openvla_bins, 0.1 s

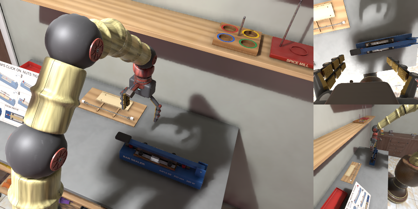R -68 38 1121, -9 73 68, 87 39 -31, 132. Base. Camera 1081, 9 -73 -68

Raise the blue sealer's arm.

120 130 132 125 154 152 178 128 128 128
